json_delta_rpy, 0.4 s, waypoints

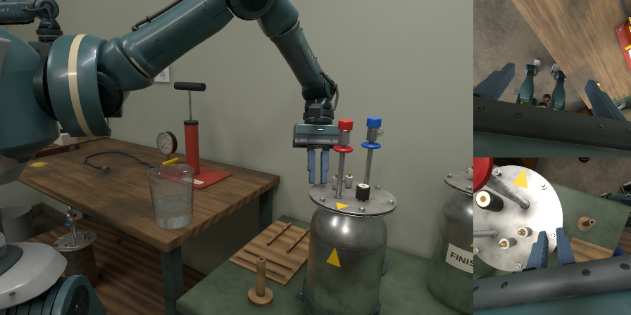R 76 -662 984, -43 10 -90, 20 98 1, 14. L 483 28 1175, 0 0 -100, 0 -100 0, 110. Base. Camera -553 -409 1231, 95 -11 -29, -11 -99 0

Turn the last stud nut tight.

{"right": {"position": {"x": -12.4, "y": 10.5, "z": 0.0}, "rotation": {"roll": -0.3, "pitch": 0.0, "yaw": 0.0}}, "left": {"position": {"x": 0.8, "y": -0.7, "z": -0.4}, "rotation": {"roll": 0.1, "pitch": 0.1, "yaw": 0.0}}, "base": {"forward": 0.1, "left": -0.1, "turn_left": 0.0}}
